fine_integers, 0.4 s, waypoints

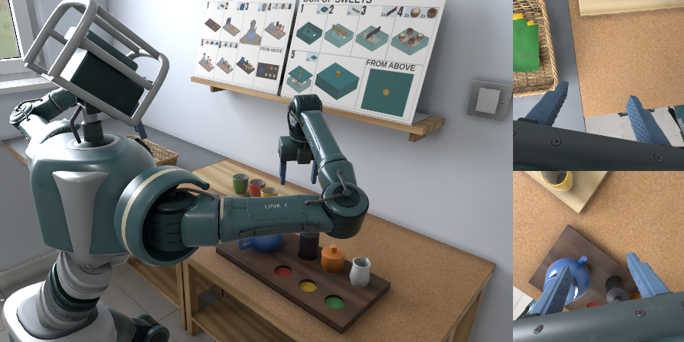R 476 -186 190, 14 15 -98, 75 -66 0, 72. L 346 368 224, 24 -9 -97, -34 -94 1, 77. Base. Camera -306 -769 631, 67 63 -40, 69 -73 1
47608,-18626,18964,-27695,-12618,-2895,7230,34559,36751,22402,30191,-5240,3997,7721,0,0,0

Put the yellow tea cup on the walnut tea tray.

53507,-4928,14029,-27674,-12649,-2955,7230,34574,36763,22440,30183,-5237,4004,7720,2,-7,0
